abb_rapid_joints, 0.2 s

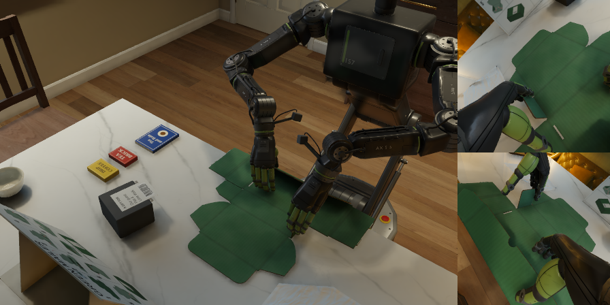R joints 55 34 -65 98 55 -65 35, 497 -65 774, -18 14 -97, 89 44 -10, 83, tips 17 -5 124, 21 92 126, 5 95 124, -12 90 121, -28 91 108. L joints 80 26 -88 74 67 -65 42, 597 105 808, -21 0 -98, -96 18 21, 96, tips 15 10 124, 21 -104 125, 4 -107 125, -12 -104 122, -28 -102 103. Torso joints 338. Base. Camera 1386 457 1713, -61 -48 -64, -62 78 1
T_ROB_R: MoveAbsJ [54.6,34.1,-64.7,98.2,54.9,-65.0,35.1], vmax, fine, tool0;
T_ROB_R: g_MoveTo 83.0;
T_ROB_R: Set_thumb [17.4,-4.7,123.7];
T_ROB_R: Set_index [21.0,91.6,125.7];
T_ROB_R: Set_middle [4.6,95.0,124.0];
T_ROB_R: Set_ring [-12.3,89.6,121.4];
T_ROB_R: Set_little [-27.9,91.0,108.1];
T_ROB_L: MoveAbsJ [80.0,26.1,-87.7,73.9,66.9,-65.0,42.2], vmax, fine, tool0;
T_ROB_L: g_MoveTo 96.0;
T_ROB_L: Set_thumb [15.0,10.0,123.7];
T_ROB_L: Set_index [21.0,-103.6,124.9];
T_ROB_L: Set_middle [4.2,-107.2,125.1];
T_ROB_L: Set_ring [-12.4,-104.4,122.0];
T_ROB_L: Set_little [-28.1,-102.4,103.2];
Set_torso [338.1];
Set_base [0.0,0.0,0.0];

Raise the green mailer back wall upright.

T_ROB_R: MoveAbsJ [53.6,33.9,-65.3,97.2,54.6,-64.3,34.9], vmax, fine, tool0;
T_ROB_R: g_MoveTo 68.0;
T_ROB_R: Set_thumb [15.4,4.0,124.7];
T_ROB_R: Set_index [21.0,92.0,125.6];
T_ROB_R: Set_middle [3.4,94.9,125.0];
T_ROB_R: Set_ring [-13.0,89.8,121.5];
T_ROB_L: MoveAbsJ [80.8,28.9,-88.3,80.5,64.5,-65.0,46.2], vmax, fine, tool0;
T_ROB_L: g_MoveTo 85.7;
T_ROB_L: Set_thumb [14.8,10.4,123.8];
T_ROB_L: Set_index [20.9,-103.5,124.9];
T_ROB_L: Set_middle [4.9,-100.0,126.5];
T_ROB_L: Set_ring [-12.4,-104.5,122.0];
Set_base [-0.1,-0.1,0.0];
